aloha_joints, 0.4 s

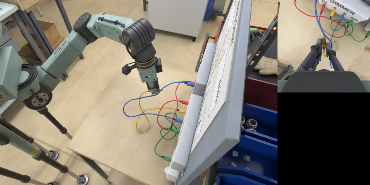R joints -33 114 67 93 -107 -104 -54, 707 -164 186, 18 -4 -98, -23 -97 -1, 11. Torso joints 617. Base. Camera 569 -545 716, 12 58 -81, 96 -26 -4
[-0.570, 1.981, 1.172, 1.623, -1.865, -1.809, -0.939, 0.09, 0.617, 0.000, 0.000, 0.000]

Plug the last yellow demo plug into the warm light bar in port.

[-0.311, 1.991, 1.204, 1.339, -1.823, -1.827, -0.511, 0.00, 0.618, 0.000, 0.000, 0.000]
